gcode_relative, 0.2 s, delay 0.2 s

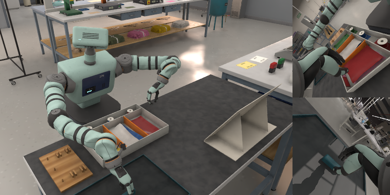R 775 -267 57, 0 0 -100, 100 -2 0, 31, tips 13 19 104, 18 61 105, 3 63 105. L 479 146 169, 0 0 -100, 3 100 0, 17, tips 12 -24 104, 18 -54 105, 3 -55 105. Base. Camera 1327 -636 856, -66 57 -50, 66 76 0

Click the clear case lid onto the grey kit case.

T1 G91 G1 X-0.8 Y-0.1 Z-5.2 A0.0 B0.0 C0.0 S35.5
T2 G91 G1 X0.0 Y0.0 Z0.0 A0.0 B0.0 C0.0 S17.3
